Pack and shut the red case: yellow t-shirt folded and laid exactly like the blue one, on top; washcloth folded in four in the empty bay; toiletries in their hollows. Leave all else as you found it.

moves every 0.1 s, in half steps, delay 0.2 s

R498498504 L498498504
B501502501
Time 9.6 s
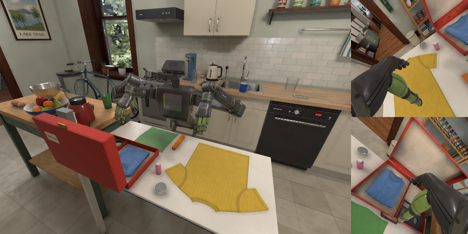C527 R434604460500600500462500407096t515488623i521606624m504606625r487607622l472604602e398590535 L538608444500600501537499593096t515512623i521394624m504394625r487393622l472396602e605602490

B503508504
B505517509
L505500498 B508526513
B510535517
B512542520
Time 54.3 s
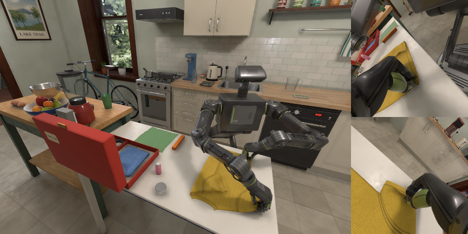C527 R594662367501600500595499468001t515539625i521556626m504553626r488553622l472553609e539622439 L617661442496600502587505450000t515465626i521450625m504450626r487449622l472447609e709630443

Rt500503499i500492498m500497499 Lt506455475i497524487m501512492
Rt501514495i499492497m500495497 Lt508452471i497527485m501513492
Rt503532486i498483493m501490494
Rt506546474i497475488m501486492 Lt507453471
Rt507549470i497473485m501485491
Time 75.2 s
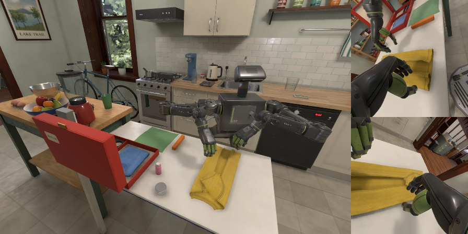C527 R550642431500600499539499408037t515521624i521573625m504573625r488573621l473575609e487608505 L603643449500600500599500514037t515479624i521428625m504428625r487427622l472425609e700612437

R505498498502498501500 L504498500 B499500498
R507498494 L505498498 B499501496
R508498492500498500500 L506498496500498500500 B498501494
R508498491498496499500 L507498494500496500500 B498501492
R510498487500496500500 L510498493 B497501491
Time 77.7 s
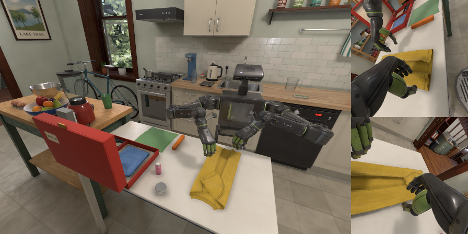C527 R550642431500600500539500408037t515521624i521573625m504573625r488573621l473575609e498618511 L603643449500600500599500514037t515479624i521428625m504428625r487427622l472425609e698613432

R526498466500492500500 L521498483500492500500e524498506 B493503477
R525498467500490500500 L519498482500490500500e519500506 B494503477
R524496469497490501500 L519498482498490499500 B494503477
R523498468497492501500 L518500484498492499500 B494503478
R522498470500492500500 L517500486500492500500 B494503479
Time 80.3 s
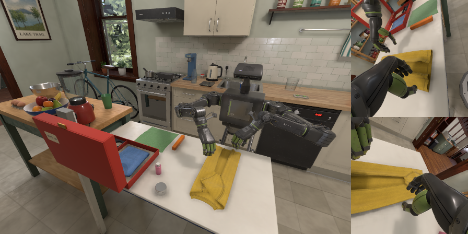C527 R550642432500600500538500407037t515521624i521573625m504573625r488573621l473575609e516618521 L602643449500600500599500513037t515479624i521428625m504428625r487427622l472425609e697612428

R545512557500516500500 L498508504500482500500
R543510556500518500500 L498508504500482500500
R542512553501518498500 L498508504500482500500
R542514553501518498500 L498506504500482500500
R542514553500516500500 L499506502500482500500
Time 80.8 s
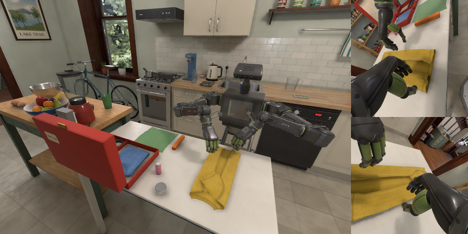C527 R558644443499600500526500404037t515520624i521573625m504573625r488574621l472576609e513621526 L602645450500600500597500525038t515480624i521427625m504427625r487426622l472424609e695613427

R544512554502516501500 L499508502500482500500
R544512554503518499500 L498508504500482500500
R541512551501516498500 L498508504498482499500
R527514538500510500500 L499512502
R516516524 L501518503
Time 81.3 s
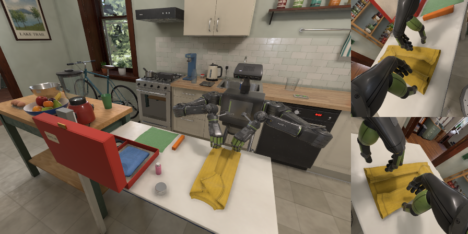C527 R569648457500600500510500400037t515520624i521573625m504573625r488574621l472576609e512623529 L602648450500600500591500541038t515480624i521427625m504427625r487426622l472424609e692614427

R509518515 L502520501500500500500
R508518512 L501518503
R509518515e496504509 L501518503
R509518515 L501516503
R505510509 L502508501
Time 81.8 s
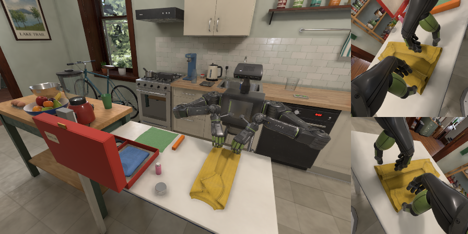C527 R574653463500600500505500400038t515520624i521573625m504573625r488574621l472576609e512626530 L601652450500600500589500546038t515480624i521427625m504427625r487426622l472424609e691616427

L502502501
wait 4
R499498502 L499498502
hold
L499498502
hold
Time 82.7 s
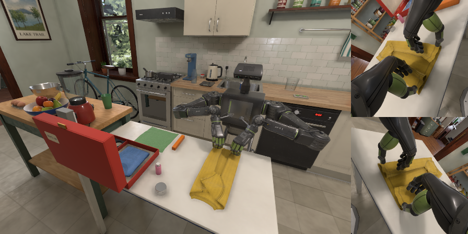C527 R575655465500600500506500400038t515520624i521573625m504573625r488574621l472576609e512626531 L601655450500600500589500546038t515480624i521427625m504427625r487426622l472424609e691618427

hold
R499506502 L499504502
R500512500 L499510502
R500514500 L500512500
R500512500 L502512501
R498514499 L502512501
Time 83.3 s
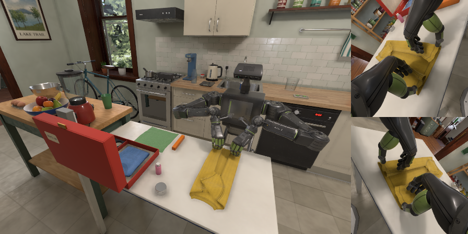C527 R575657465500600500506500400038t515520624i521573625m504573625r488574621l472576609e512627532 L601657450500600500589500546038t515480624i521427625m504427625r487426622l472424609e691618427

R499512497 L499512502
R500508500 L500510500
R502506501 L502506501
R501506503 L502504501
R501504503 L501504503e500498500
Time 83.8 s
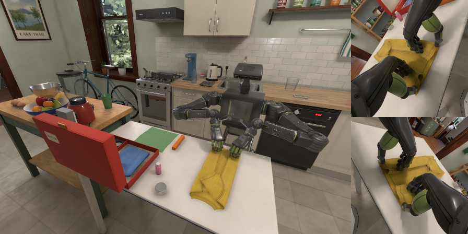C527 R574661465500600500506500400038t515520624i521573625m504573625r488574621l472576609e512629533 L601660450500600500589500546038t515480624i521427625m504427625r487426622l472424609e692621428

R501504503 L501504503e500498500
R500506500t500500501 L501506503
Ri500501501m500501501
hold
Lm501500500
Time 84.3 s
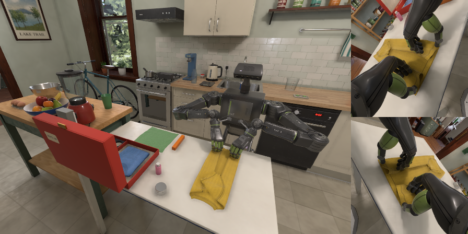C527 R574662464500600499506499400037t515520624i521573625m504573625r488574621l472576609e512630533 L601661450500600499589500546038t515480624i521427625m504427625r487426622l472424609e692621428

Ri499501500
Rt500506500i500494500m500495500r500496500l500494500 L500504500t500496500i500505500m500505500r500505500l500504500
R500506500
R499506497t500506500i500494500m500495500r500496500l500495500 L499504497t500496500i500505500m500505500r500505500l500504500
R497506497t500505500i500493500m500495500r500496500l500495500 L498504495t500496500i500505500m500505500r500505500l500505500
R497506497t500505500i500494500m500495500r500496500l500495500 L498504495i500505500m500505500r500505500l500505500
R495506496t500505500i500493500m500495500r500496500l500495500 L498504495t500496500i500505500m500505500r500505500l500505500
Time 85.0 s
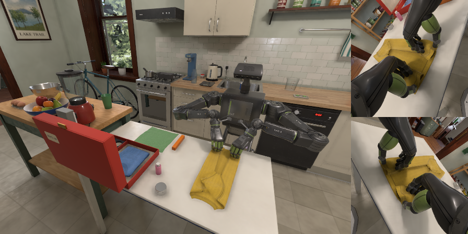C527 R574662464500600499506499400026t515526625i521567626m504567625r488569621l472570609e512630533 L601661449500600500589500546030t515477624i521432625m504432625r487431622l472429609e692621428

Rt500505500i500493500m500495500r500496500l500495500 L498504495t500496500i500505500m500505500r500505500l500506500
R495506498t500505500i500493499m500495500r500496500l500495500 L498504495t500496500i500505500m500505500r500505500l500506500
R495506496t500505500i500492499m500495500r500496500l500495500 L498504495t500496500i500505500m500505500r500506500l500506500
R495506496t500506500i500492499m500495500r500496500l500495500 L498504495t500495500i500506500m500505500r500506500l501506500
Rt500506500m500495500r500496500l500495500 L498504495t500495500i500506500m500505500r500506500l501506500
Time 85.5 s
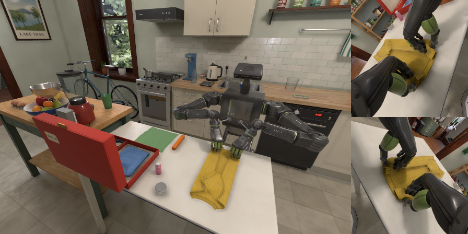C527 R573662463500600499506499400011t515532625i521558626m504560625r488563621l472561609e512630533 L600661448500600500589500545018t515472624i521440626m504439625r487440622l472438610e692621428

R496506498t500507499i499493499m500495500r500496500l500495500 L498504495t500495500i500506500m500505500r500506500l500506500
R495506496t500504499i499493498m500494499r500496500l501495500 L498504495t500495500i500507500m500506500r500506500l500506500
Rt499502499i499493498m500494499r500496500l501495500 Lt500494500i500507499m500506500r500506499l500506500
Ri500497499m500494499r500495500l500495500 Lt500494499i500507498m500506499r500505499
Rm500494499r500495500l500496500 Lt500492499m500507499l500503499
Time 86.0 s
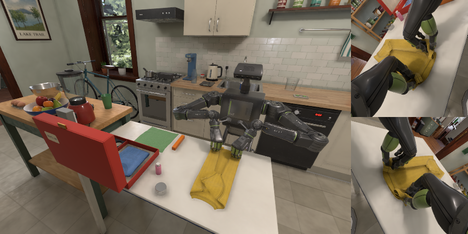C527 R573661462500600499506499400003t516535625i521552626m504554626r488557621l472553609e512630533 L599661447500600500589500545006t515467625i521447626m504446626r487449622l472447610e691621427

Rt500512496i499494498m500497498r500492500 Lt500489497i499505498m500504498
Rt502530488i498485493m501493495 Lt503472488i498514494m500508495
Rt505543477i497477488m501489493 Lt505458477i497522488m501512492
Rt506546473i498474487m501487493 Lt506455473i497525486m501513492
Ri498474486 Lt506457474
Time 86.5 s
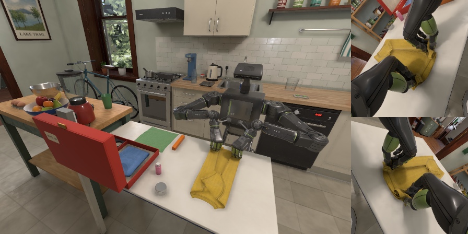C527 R573662461500600499506499400001t515536625i520552626m504551625r487549622l472549609e512630533 L599661447500600500589500545000t515463624i522451625m503450625r487453621l472451609e691621427

hold
Rt507545473 Lm498513493
hold
hold
hold
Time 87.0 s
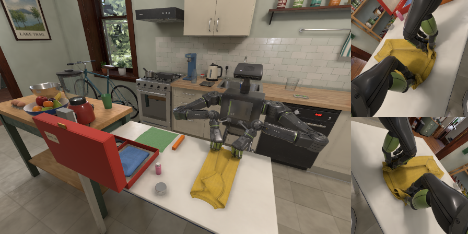C527 R573662461500600499506499400000t515537624i521552626m503551625r487548622l472549609e512630533 L599661447500600500589500545000t515461624i521450625m507449625r487453621l472451609e691621428

Lt507460475
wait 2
R500494504503500499500 L501494498
R500484504 L501484498503500499500
R500478500503500499500i497473486 L499478497
R499476497 L499476497503498499500
R497474497501500498500 L498474495
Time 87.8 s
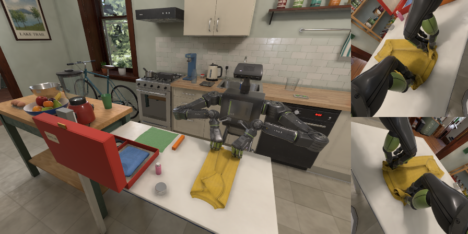C527 R573660462500600501506501400000t515538624i521553626m503552626r487548622l472549609e512629532 L599659447500600501589500545000t514460623i521451625m506449626r487453621l472451609e691620427

R496474494503500499500 L496472494501500498500
R495472491 L494472493
R493470490503500499500 L493472490503500499500
R494470489 L494470489503500499500
R494468489 L493470486
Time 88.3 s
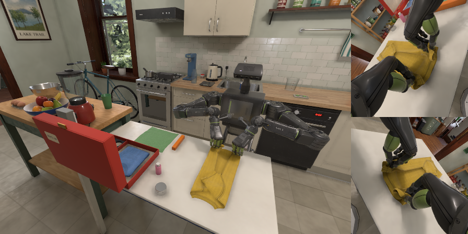C527 R572654460501600503506502400000t516538624i521553626m503552626r487548622l472549609e512625530 L598653445501600502589498546000t514460623i521451625m506449626r487453621l472451609e690616427

R493468486501500498500 L491468485501500498500
R491468485503500499500m503486492 L491468485503500499500e495478498
R489470484 L489468484503500499500
R488468482501500498500 L490470483
R489468480501500498500i497471485 L489470480501500498500
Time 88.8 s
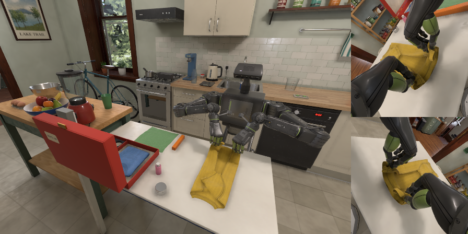C527 R570646456503600505506505400000t516539624i521553626m502552626r487548622l472549609e513621527 L596645441502600505589496546000t514460623i521451625m506449626r487453621l472451609e688612426

R489468480503500499500 L487468479
R487470479 L487470479503500499500
R485472478 L486470477
R486472477501500498500 L487472475
R485472474t506543474 L485474474501500498500
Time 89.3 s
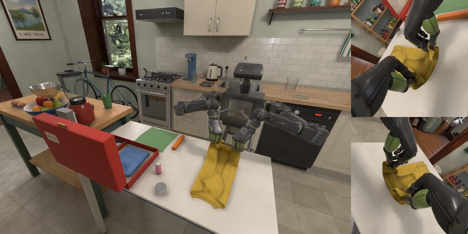C527 R566638450504600507506506400000t516539624i521554627m501551625r487548622l472549609e514616523 L593637435504600506589494545000t514460623i521451625m506449626r487453621l472451609e684607426

R483472473502500501500 L485474474
R484474471502500501500 L483474473503498499500
R484476471 L482476470
R483476473501500498500 L482478470
R489484484m504486493 L490484483500500500500
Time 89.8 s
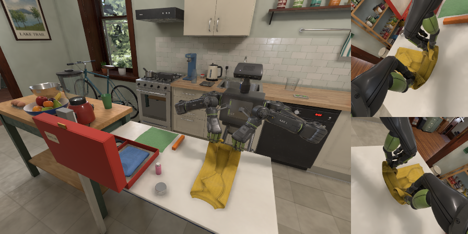C527 R562631443504600508506508401000t516539624i521554627m501552625r488548622l472549609e516612519 L589630428505600508589492545000t514460623i521451625m506449626r487453621l472451609e680604425

R498494495
hold
R501498503
hold
hold
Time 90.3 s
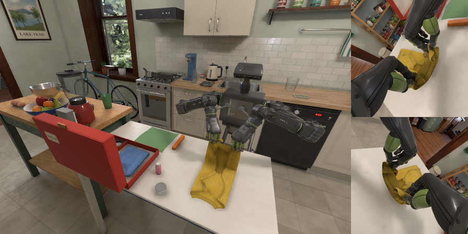C527 R560628439505599509506509401000t517539624i521554627m503552626r488548622l472549609e518610516 L586627424505599509589491545000t514460623i521451625m506449626r487453621l472451609e677603425

hold
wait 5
R495488496503500499500 L497488497501500498500
R491476490 L491478490503500497500
R492472488503500499500 L490472487
R491474490503500499500 L490474489503500499500
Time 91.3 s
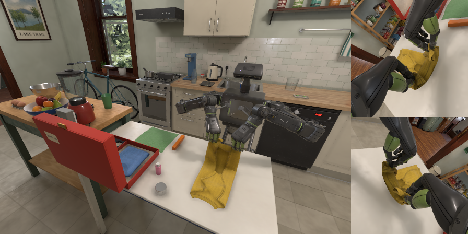C527 R559627438506599510506510401000t517540624i521554627m503552626r488547622l472549609e518610516 L586626423506599510589490546000t514460623i521451625m506449626r487453621l472451609e676603425

R490476489 L490476489
R490480489501500498500 L491480490
R494488493 L496486494
L498494499500500500500
hold
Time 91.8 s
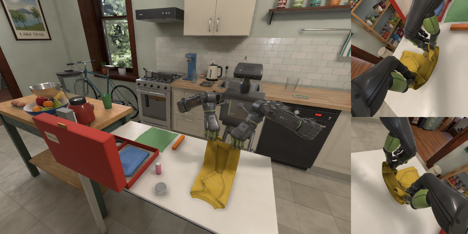C527 R556621435507599512506511401000t517540624i521554627m503552626r488547622l472549609e520606513 L583620419507599512588489545000t514460623i521451625m506449626r487453621l472451609e672599426

L501498503
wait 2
B502500500
B510500500
B523500500
B536501500
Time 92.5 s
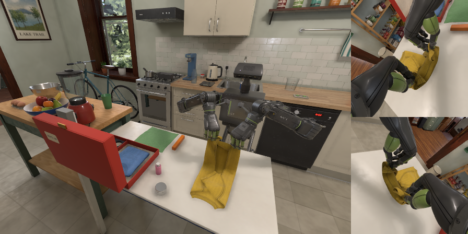C527 R556621434507599512506511401000t517540624i521554627m503552626r488547622l472549609e520606512 L583620419507599512589489545000t514460623i521451625m506449626r487453621l472451609e671599426

B543501500
B545501500
B540500500
L503494508500500500500 B529500500
B515500500
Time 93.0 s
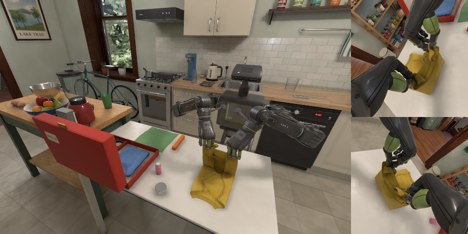C527 R545622415507599512506512401000t517540624i521554627m503552626r488547622l472549609e511606496 L572621400507599512588488545000t514460623i521451625m506449626r487453621l472451609e662599410

hold
hold
hold
hold
hold
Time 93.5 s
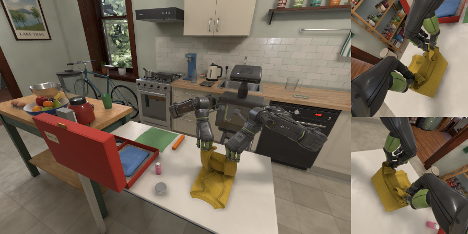C527 R543620412507599511506511401000t517540624i521554627m503552626r488547622l472549609e506605490 L570619397506599512588489545000t514460623i521451625m506449626r487453621l472451609e658599403

hold
hold
hold
hold
hold
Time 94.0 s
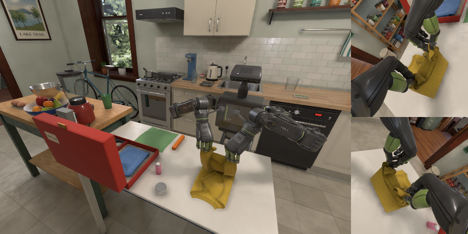C527 R543621411507599512506511401000t517540624i521554627m503552626r488547622l472549609e507606489 L569620396507599512588488545000t514460623i521451625m506449626r487453621l472451609e658599403

R500500500 L500500500
R493508490503500499500 L495508491501500498500
R489516480 L488518482503500497500
R486522477503500499500 L484524476
R485524478504500500500 L486526477503500499500
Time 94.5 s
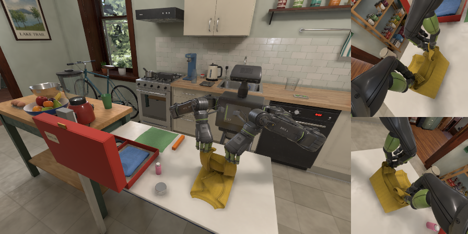C527 R542622410507599512506512401000t517540624i521554627m503552626r488547622l472549609e507606489 L569621395507599512588488545000t514460623i521451625m506449626r487453621l472451609e657599403

R487526479503500497500 L487526479503500499500
R488528477503500497500 L489528480503500497500
R487530479 L489530480
R488530482503500499500 L488532482503500499500
R488530482503500499500 L488532482503500499500
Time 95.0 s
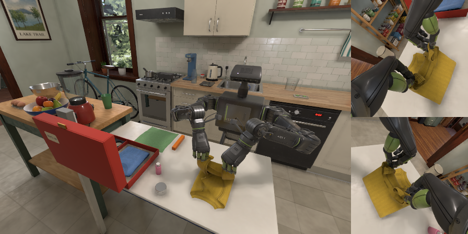C527 R538630403509598517507516402000t517540624i521554627m503552626r488547622l472549609e510608486 L565629388510598516588484544000t514460623i521451625m506449626r487453621l472451609e653603403

R488532484503500499500 L490532483503500497500
R491532485503502499500 L491532485
R493530486503500497500 L490530487503500499500
R493530486503500497500 L492530488503500499500
R492530488503500499500 L494530489503500497500
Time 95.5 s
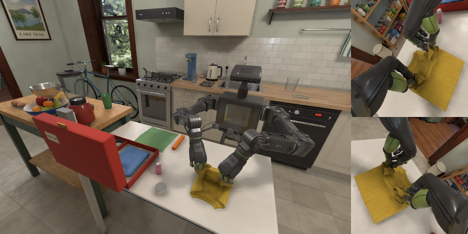C527 R535639398511597520507519402000t517540624i521554627m503552626r488547622l472549609e512612483 L562639383511597519588481544000t514460623i521451625m506449626r487453621l472451609e648607404

R493528490503500499500 L495528491503500497500
R495526491503500497500 L495528491
R497526492 L496528494503500499500
R496524494503500499500 L496524494503500497500
R495522496503500499500 L496522494503500497500
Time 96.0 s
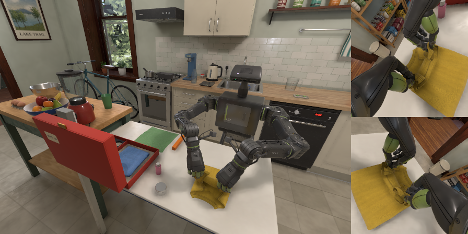C527 R533647395513597523507522403000t517540624i521554627m503552626r488547622l472549609e515615480 L560646380513597522588478543000t514460623i521451625m506449626r487453621l472451609e645611405

R496520494503500497500 L498520495
R498518495503500497500 L499518497503500499500
R499516497503500499500 L499516497503500497500
R500508500
hold
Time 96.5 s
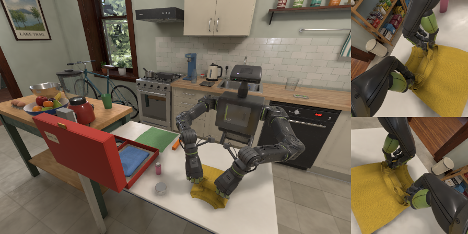C527 R532654393515595526508525404000t517540624i521554627m503552626r488547622l472549609e518617478 L559653378515595526587475542000t514460623i521451625m506449626r487453621l472451609e642613406

R501498503
hold
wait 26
R500496500t504538478i498474488m502488493r500502500l499502500 L500496500t506464479i497522489m499511494r500498501l500498501
R500494500t501518491i499491495m501501497r499512501l498510501 Lt503484492i499504497m499498497r500490501l498490502
R500492500t499492500i500512500m499515499r499521501l499521501 L500494500t502510500i500484500m499484500r499481501l499480501
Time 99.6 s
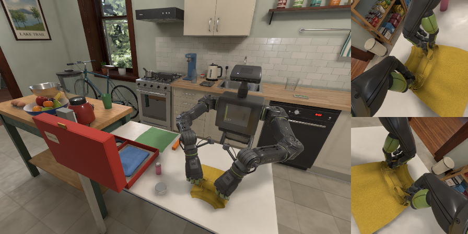C527 R532655393515595526508526404000t517540624i521554627m503552626r488547622l472549609e519617478 L559654378516595526587474542000t514460623i521451625m506449626r487453621l472451609e640614406

R500492500t498481501i500517500m498520500r500522500l501522500 L500492500t502525503i500476501m501481500r499478501l500479500
R500492500t498477501i500519498m499517499 L500492500t502528504i500482501m501483500r501486499l501487499
R500492500t499486501i500510499m500508500l501507499 L499492502t500515502i500488500m500492500r501492499l501492499
R500492500t500496500i500503499m500501500 L499494502t500504501i500496500m500498500l501496499
R500492500 L500492500i500498500m500501500
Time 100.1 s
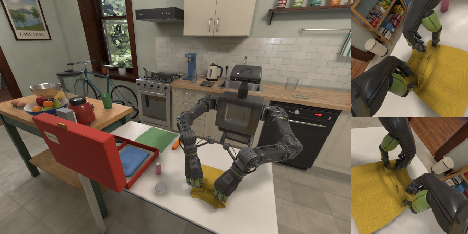C527 R532654393515595527508526404030t515525624i521570626m504571626r487571622l472572610e519616477 L558653377516595526587474542029t515475624i521432625m504429626r487430622l471429610e640613406

R499486497497500503500i500499500 L500486496497500503500t500499500
R498478495491500505500t500501500 L496476494490500507500e508486497
R498472495483500508500 L496474494484500511500
R498472499480500511500 L499472497480500511500
R500476504477502514500e469504532 L504474502477500514500
